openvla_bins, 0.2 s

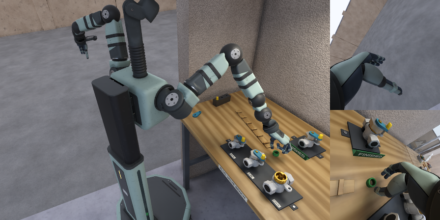R 526 181 998, 6 82 57, 84 27 -47, 36, tips 13 15 104, 20 64 105, 5 64 105, -8 34 56. L -515 -361 1407, 5 80 60, 41 53 -74, 81, tips 13 10 103, 18 -89 104, 3 -89 105, -11 -90 102. Base. Camera 810, -7 -81 -58

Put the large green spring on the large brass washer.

128 130 129 128 128 128 115 128 128 128 128 128 128 128 128 128 128 128 128 128 128 128 128 128 128 255 128 128 128 128 128 128 128 128 128 128 128 128 128 128 128
